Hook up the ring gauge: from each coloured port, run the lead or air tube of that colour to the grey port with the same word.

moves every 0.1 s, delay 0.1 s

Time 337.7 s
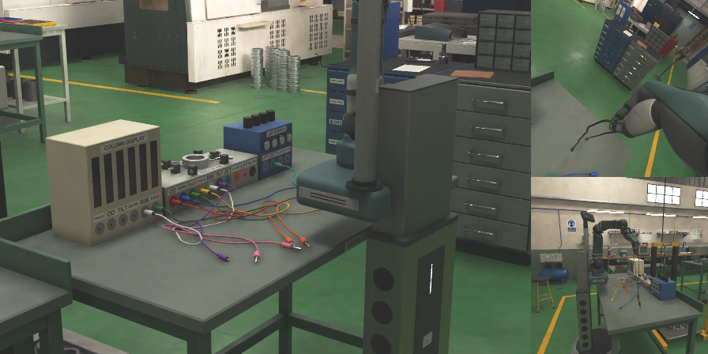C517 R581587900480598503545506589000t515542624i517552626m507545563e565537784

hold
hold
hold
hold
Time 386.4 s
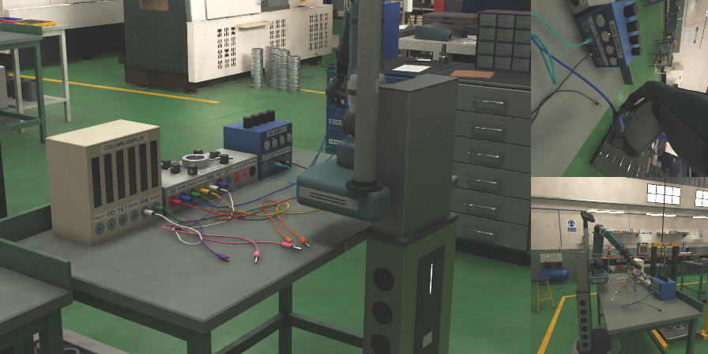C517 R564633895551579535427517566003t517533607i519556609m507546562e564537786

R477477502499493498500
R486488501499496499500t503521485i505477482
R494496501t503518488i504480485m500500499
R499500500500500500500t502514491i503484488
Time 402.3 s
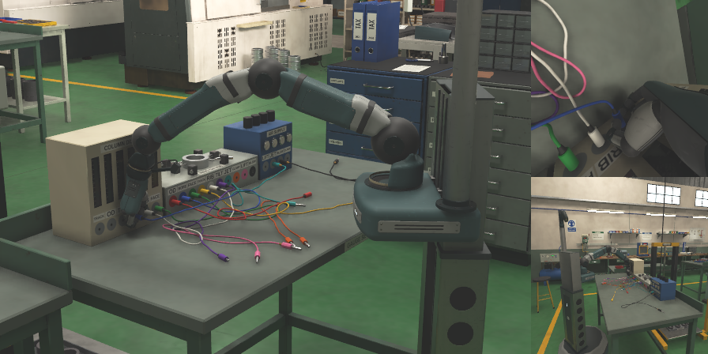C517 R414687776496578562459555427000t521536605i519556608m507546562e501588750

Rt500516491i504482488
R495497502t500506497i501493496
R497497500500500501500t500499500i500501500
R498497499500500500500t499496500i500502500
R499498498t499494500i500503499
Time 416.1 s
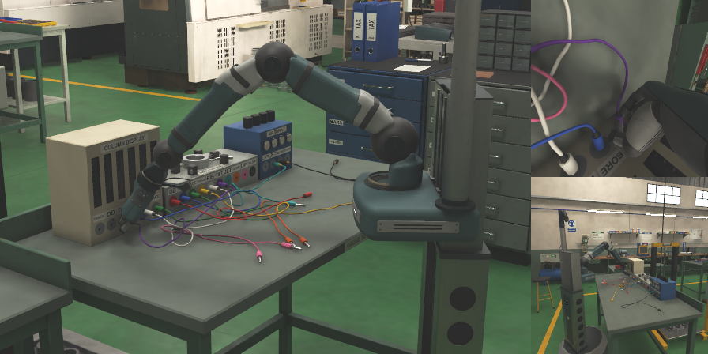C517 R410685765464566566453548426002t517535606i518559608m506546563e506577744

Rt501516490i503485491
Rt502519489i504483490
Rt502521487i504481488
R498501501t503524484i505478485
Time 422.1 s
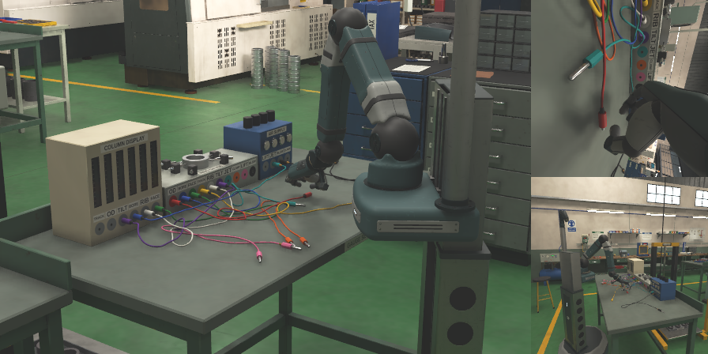C517 R532687849527572564408500539014t518527607i517568608m506544574e553561788

hold
R501508499499500500500
R502516499
R501519500
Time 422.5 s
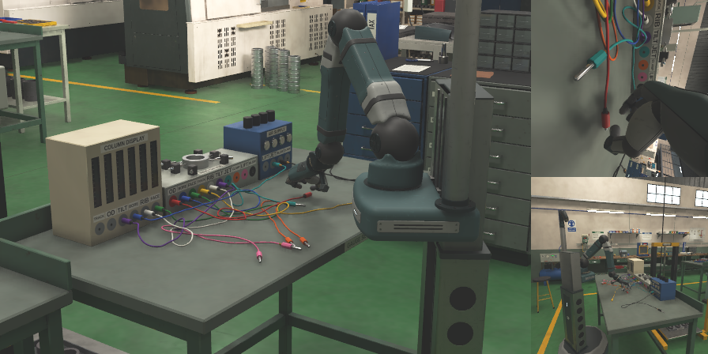C517 R532689849528572563408500540014t518527607i517568608m506544574e553561788

R500517500500500500500
R500510499
hold
hold
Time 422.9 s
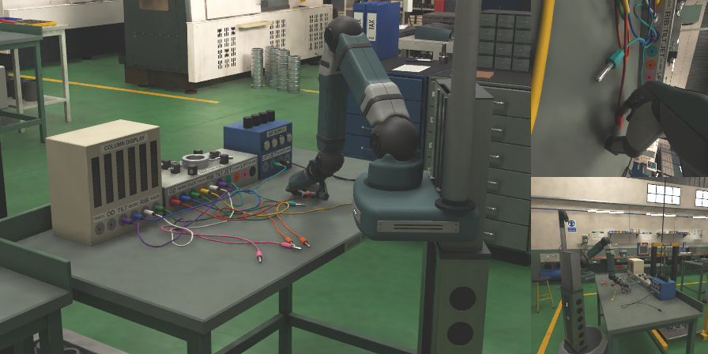C517 R532694849528572564408500540014t517527606i517568608m506544574e551567793

Rt501505500i501495500
hold
hold
Ri501495500
hold
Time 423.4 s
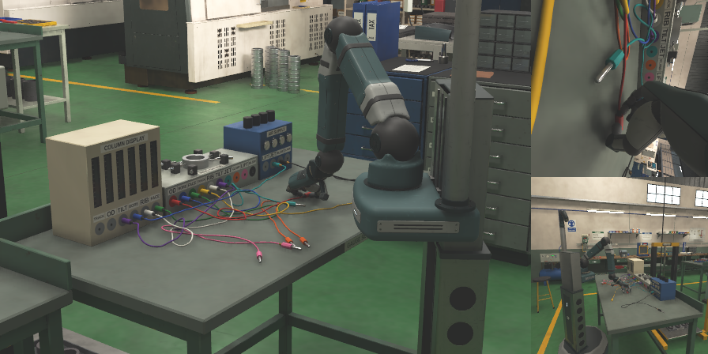C517 R532694849528572564408500540008t517531606i518565607m506544574e551567793

Rt500501500i500495500
Rt500502500i500495500
hold
Rt501503500i501496500
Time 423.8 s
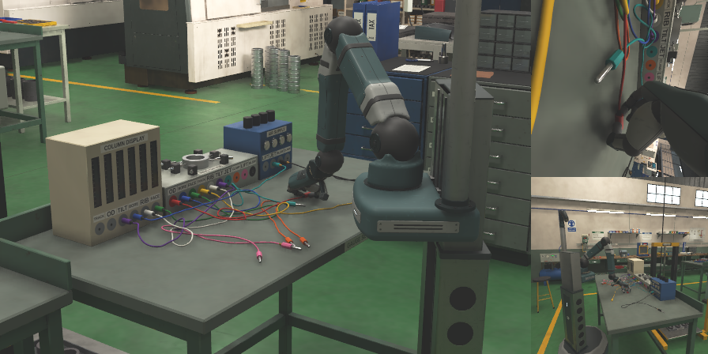C517 R532694849527572564408500540005t517532606i518561607m506544574e551567793

Rt501503498i501496498
R501503500t502512493i502488493m500500497
Rt503520487i504481487
Rt504522486i505480487m500500497
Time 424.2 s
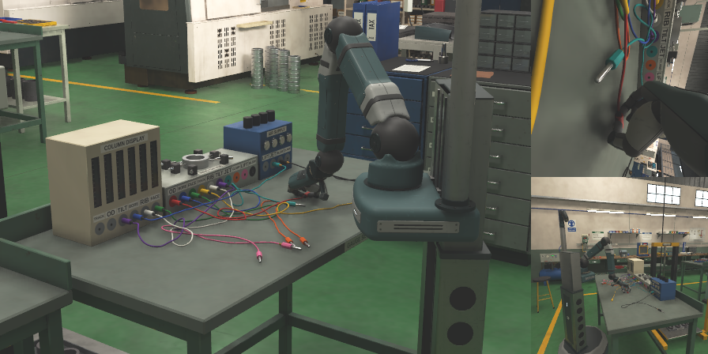C517 R532694849528572564408500540002t517534605i518559606m506544574e551567793

Rt504523486i505479487m500500497
Rm500500497
Rt504523485i505478486m500500497
Rm500500497
R501500500
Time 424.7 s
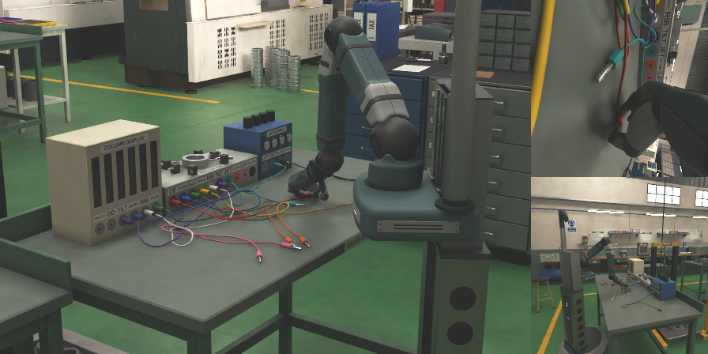C517 R532694849528572564408500540001t517535606i518559607m506544569e551567793

R501487500m500500497
R499472500
R492460499500498499500t504520486i504481487m500500497
R482457498500495498500t503517489i503485490m500500497
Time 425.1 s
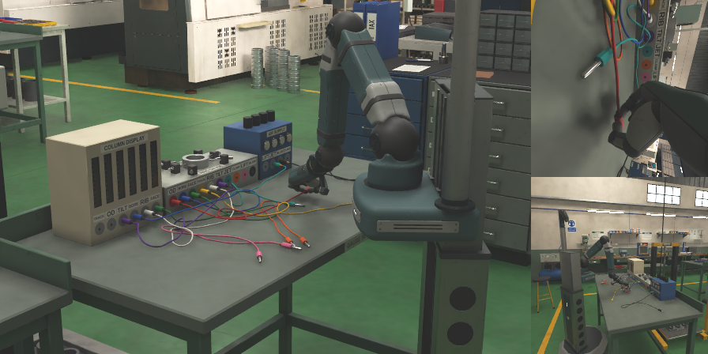C517 R532689849528572563408500540001t517535607i518558608m506544565e553562789

R469463495499491497500t502513492i502488493
R459470493499489497500t502511493i501490494m500501498
R453476490499488496500m500502499
R451479488500487496500m500501500
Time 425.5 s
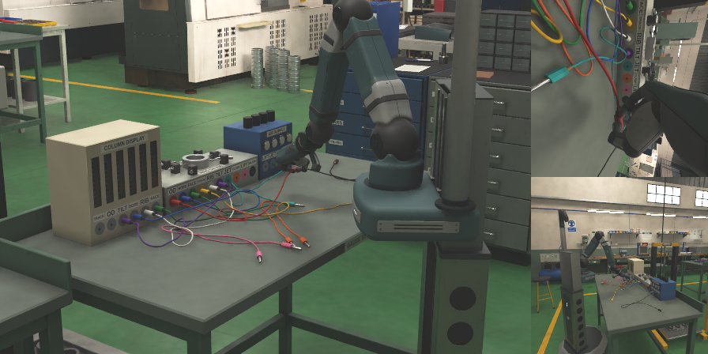C517 R520673847523572566404504529002t517534607i518558608m506544562e554551775

R451482485500486496500t502513492i502488493
R450484482500486496500t502516490i503486491
R450488479500486496500t503518488i504484489
R451491477500486496500t503521487i504482488
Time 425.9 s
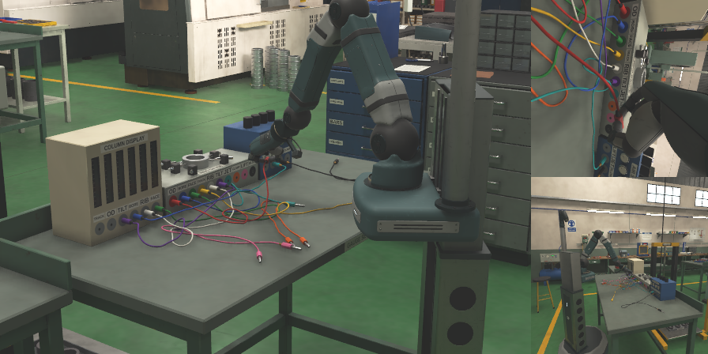C517 R499664841514571569401511509002t518534606i518558608m506545562e551548767

R451495475500486496500t503523485i505480486
R451497472500487496500t503524484i505479485
R453499469500487497500t503525483i505477484
R454500467500486497500
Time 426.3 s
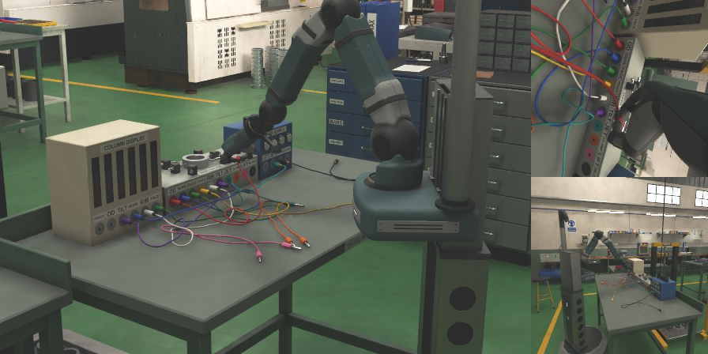C517 R478662832504570571402517489002t518535606i518558608m506545562e545549763

R456500466501486496500
R457500465501487496500
R459501463501487497500
R460502460501487497500t504523484i505479485
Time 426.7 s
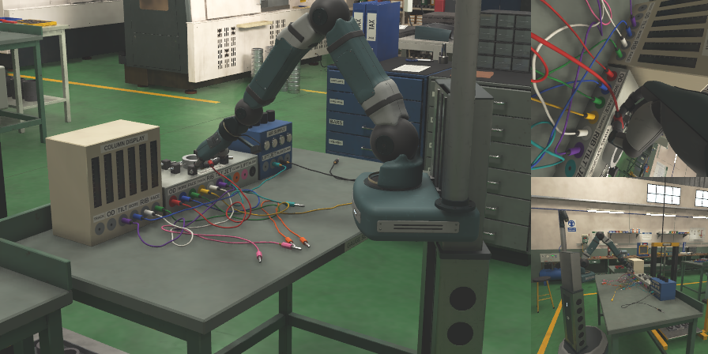C517 R459662818494569572408523470002t517535607i519558608m506545562e538551759

R462504459501487497500t504521486i504481486
R464505458501487497500
R466506457501487497500
R468507455501487497500t503519488i504483489
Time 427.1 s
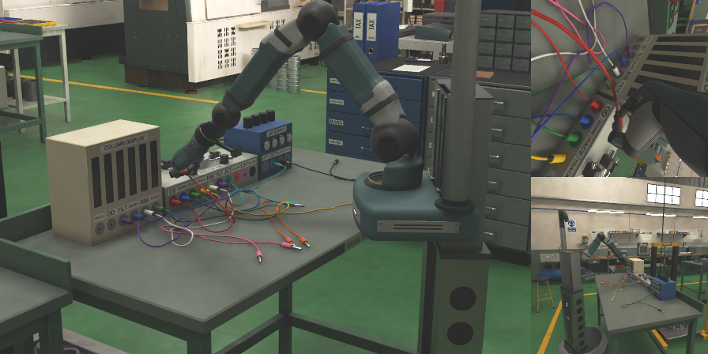C517 R443663802483568571416528453002t517534607i518558608m506545562e531554755

R469509454501487497500t502517490i503485491
R471511454501488497500t502514492i503487492
R473513453502488497500i503488492
R476513453502488498500t502513493i503489493
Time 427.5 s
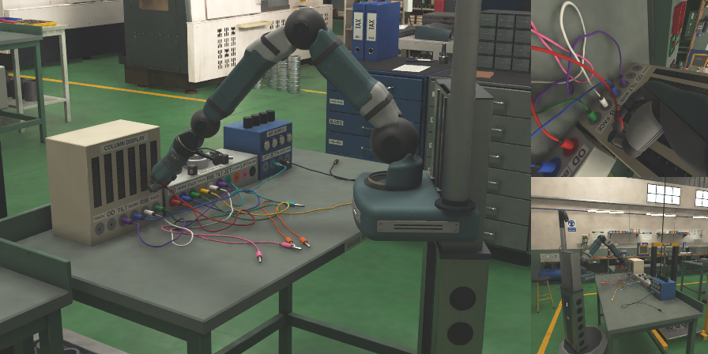C517 R429667783474568568428534439002t517534607i518558608m506545562e523558749

R478513452502488498500i502489493
R479514451502488498500i499489493
R479516453502489498500t503513493i499487492
R480519459502490498500
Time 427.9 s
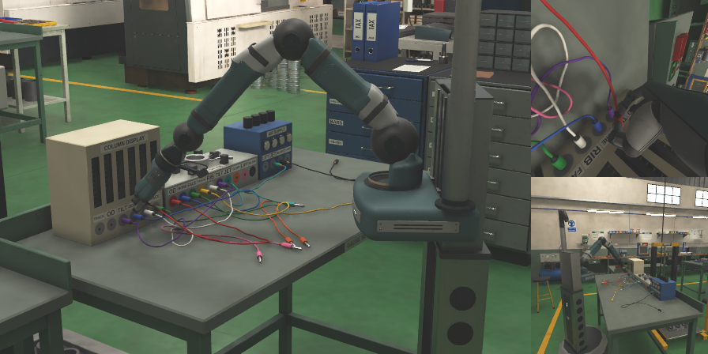C517 R419673763464567565442538428001t517535606i520558608m506545562e516564742

R482523476501494498500
R482525495501497498500t502514492
R482519507501499499500i503488493
R485512509501500500500t501513492i502489493
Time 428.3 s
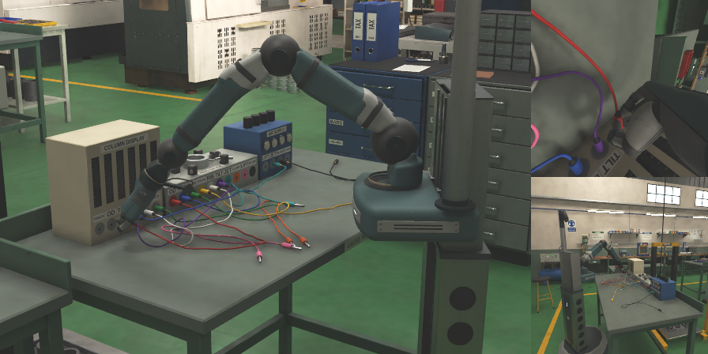C517 R410682753460567563450542424002t518534607i518558608m506545562e508573738

R491505505501500500500
R497501502t502512494i498488493
Ri503488493
hold
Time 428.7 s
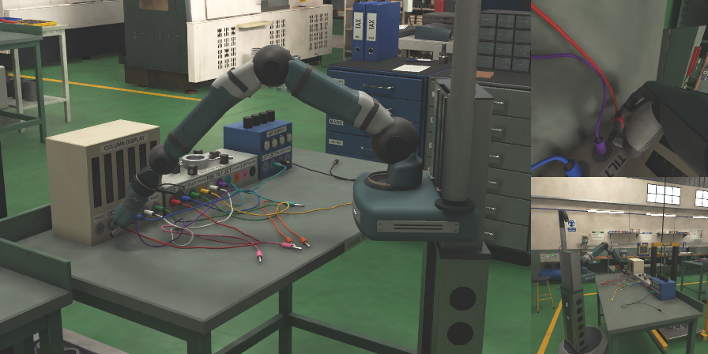C517 R406685756460567563451543424002t517535606i518558608m506545562e505578740

hold
R499500499499500497500
R498500500499501493500
R497500501499501494500
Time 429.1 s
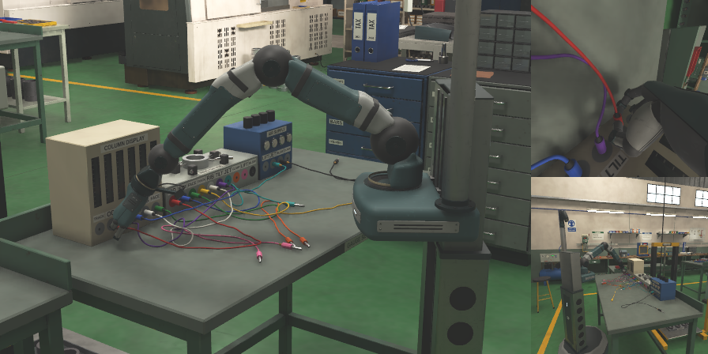C517 R406685756462567563451543424001t517536606i523558608m506545562e504578740

R497500502499501496500
R496500503500500498500
R495500503
Rt504511494i498488492
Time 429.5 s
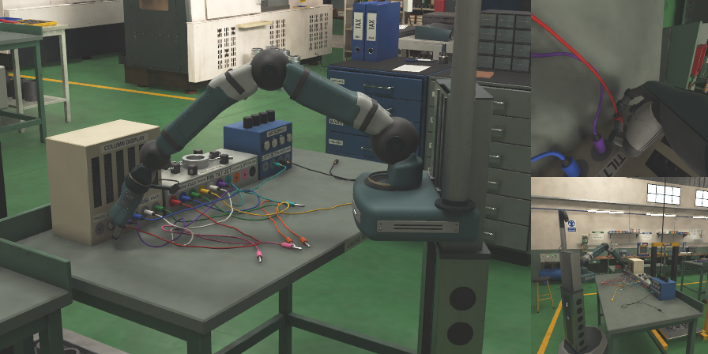C517 R405686756467570563454546424001t517536606i523558608m506545562e503581740

R499500501
Ri497488492
Rt504512494i495488492
hold
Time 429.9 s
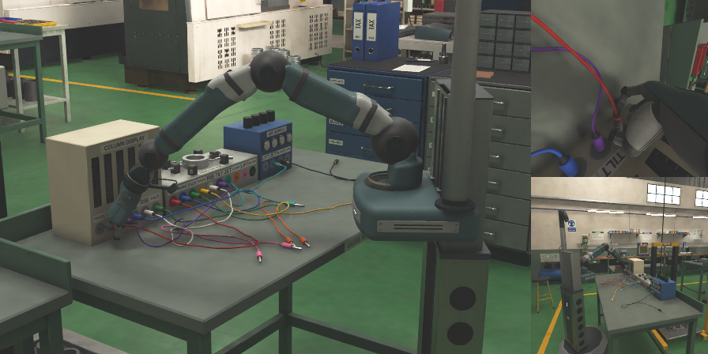C517 R404686757467570563454546424000t517536606i526557608m506545562e503582740

Rt504515491i501486491
Rt502518489i503485491
Rt502519488i503484490
R499500502t503523485i505481487
